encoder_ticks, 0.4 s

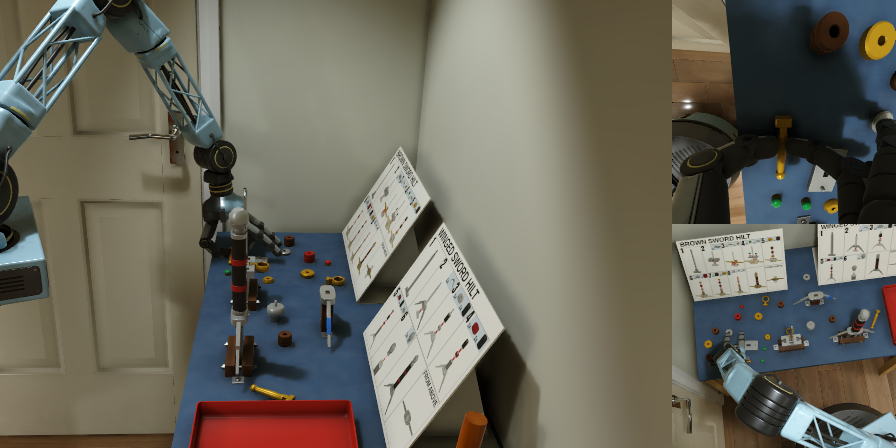R joints -40 46 -17 110 14 21 39, 648 265 6, 14 -6 -99, 91 -38 15, 6, tips 0 -18 157, 30 119 162, 0 11 160, -30 119 162. Torso joints 448. Camera 113 -1361 791, 42 82 -37, 90 -44 4
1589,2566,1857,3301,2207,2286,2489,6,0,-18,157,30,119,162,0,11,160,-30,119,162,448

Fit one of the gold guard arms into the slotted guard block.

1585,2559,1853,3303,2205,2292,2490,0,0,-16,156,30,107,170,0,7,158,-30,106,170,448
